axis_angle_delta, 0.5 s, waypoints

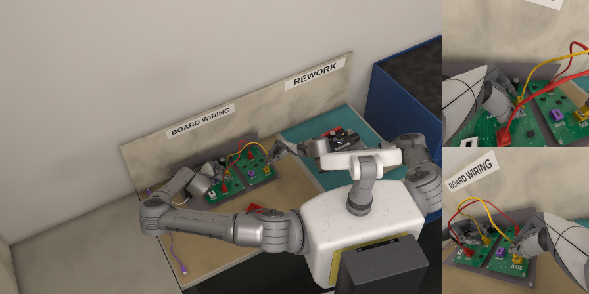R 617 105 71, -17 80 -58, 98 21 0, 0, tips 18 45 135, 18 56 136, 7 47 72, -11 45 63. L 633 285 48, 17 -67 -73, -97 -24 0, 15, tips 15 -28 134, 16 -73 135, 7 -46 80, -11 -44 71. Base. Camera -628 442 1690, 65 -8 -76, -23 -97 -10

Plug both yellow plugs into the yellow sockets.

right position: 0.0 0.0 -1.0; thumb: 0.6 4.1 -2.3; index: 0.8 -3.7 -2.3; middle: 0.0 0.1 -0.3; ring: 0.0 0.2 -0.3
left position: 0.0 0.0 0.0; thumb: -0.1 0.0 0.0; index: 0.0 0.1 0.0; middle: 0.0 0.0 0.0; ring: 0.0 0.0 0.0
base: 0.0 0.0 0.0
